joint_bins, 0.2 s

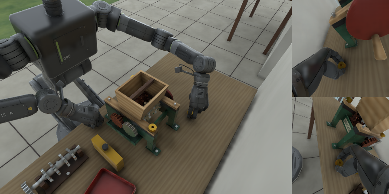R joints 115 66 -120 140 61 -42 35, 363 -152 802, 0 1 -100, 64 77 1, 19, tips 15 30 124, 23 64 125, 5 63 125, -10 43 56, -22 42 51. L joints 78 30 -56 62 84 -71 -38, 655 170 800, 0 0 -100, -50 87 0, 18, tips 15 -31 124, 23 -65 126, 5 -63 125, -10 -43 56, -22 -41 51. Torso joints 178. Base. Camera 781 -344 1455, -39 53 -76, 78 62 3

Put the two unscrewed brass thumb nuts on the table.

126 128 128 127 125 129 129 11 128 128 128 128 128 128 128 128 128 128 128 128 128 128 128 128 128 128 127 128 128 128 9 128 128 128 128 128 128 128 128 128 128 128 128 128 128 128 128 128 128 128
